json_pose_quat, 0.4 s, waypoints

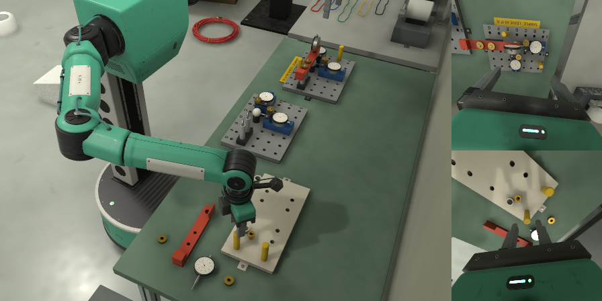R 700 -416 120, 0 0 -100, 78 -62 0, 38. L 551 502 273, 0 0 -100, 0 100 0, 110. Base. Camera 1019 -975 1028, -38 60 -71, 85 53 0
{"right": {"position": [0.700, -0.416, 0.120], "rotation": [0.001, -0.901, -0.434, 0.001], "gripper": 0.038}, "left": {"position": [0.551, 0.502, 0.273], "rotation": [0.001, 0.000, -1.000, 0.000], "gripper": 0.110}, "base": [0.000, 0.000, 0.000]}

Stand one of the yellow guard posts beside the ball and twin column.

{"right": {"position": [0.699, -0.417, 0.067]}}
